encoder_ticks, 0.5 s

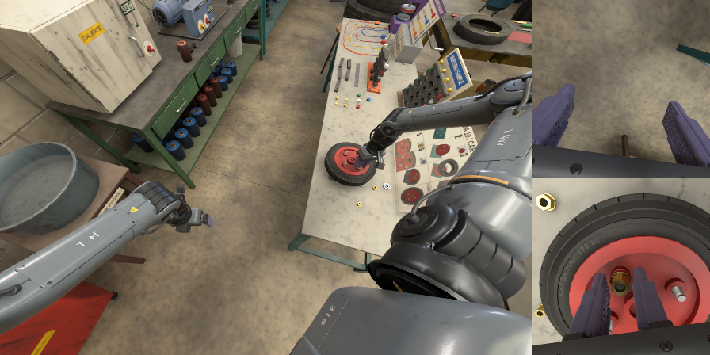R joints 12 104 -68 91 -35 13 127, 196 -687 96, 0 0 -100, 63 78 0, 27. L joints 103 2 -130 85 -49 17 -50, 501 16 160, 0 -4 -100, -71 -71 3, 94. Torso joints 505. Base. Camera 205 -47 819, 33 -34 -88, -72 -69 0
2189,3230,1273,3085,1654,2191,3489,27,3223,2072,564,3016,1493,2237,1474,94,505,0,0,2048

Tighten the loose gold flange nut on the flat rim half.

2048,3252,1358,3092,1717,2210,2777,27,3224,2073,564,3017,1492,2237,1474,94,504,0,0,2048
